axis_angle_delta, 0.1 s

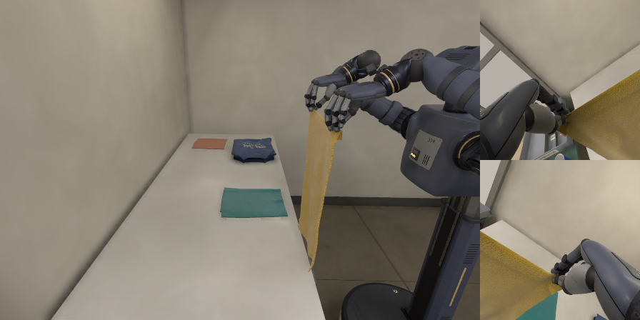R 528 -12 1308, 34 -1 -94, 94 -4 34, 0, tips 15 41 124, 23 52 126, 7 52 126, -13 47 122, -28 49 110. L 533 224 1308, 34 -1 -94, -94 3 -34, 0, tips 14 -40 125, 21 -52 126, 6 -54 127, -13 -46 122, -28 -49 109. Base. Camera 777 900 1487, 0 -93 -38, -100 0 0

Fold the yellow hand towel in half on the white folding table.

right position: 0.6 0.1 -1.2; rotation: -0.05 -0.29 0.96 0.1; thumb: 0.7 4.4 -2.8; index: -0.5 -2.9 -1.5; middle: -0.2 -1.4 -0.8; ring: 0.0 0.0 0.0; little: 0.0 0.0 0.0
left position: 0.7 0.3 -1.2; rotation: 0.46 -0.85 0.23 0.1; thumb: 0.7 -4.6 -2.9; index: -0.3 2.7 -1.5; middle: -0.1 1.6 -0.9; ring: 0.0 -0.1 0.0; little: 0.0 0.0 0.0
base: 0.0 0.0 0.0
